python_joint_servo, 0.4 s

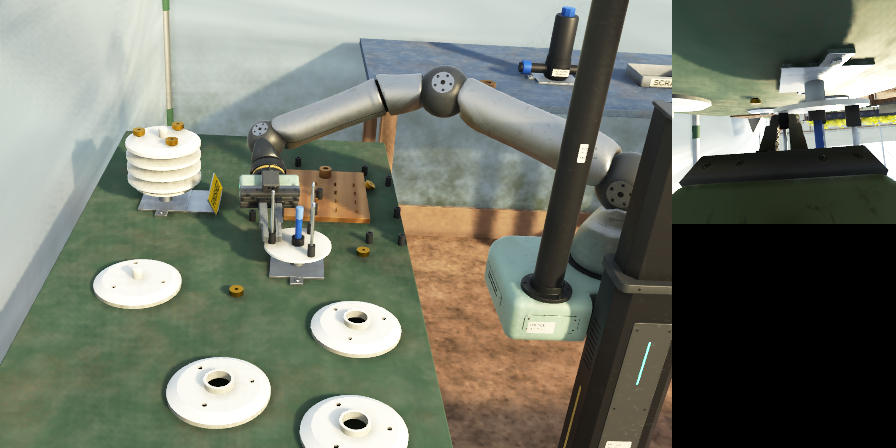R joints -55 71 42 56 19 82 67, 45 638 62, -88 -9 -47, 11 -99 0, 13. Torso joints 495. Base. Camera -1235 608 774, 88 -6 -47, -3 -100 6
arm.servo_j([-0.966, 1.248, 0.726, 0.975, 0.337, 1.431, 1.162])
arm.gripper.move(0.013)
torso.move(0.495)
base.move(0.000, 0.000, 0.000)

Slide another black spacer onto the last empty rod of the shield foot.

arm.gripper.move(0.026)
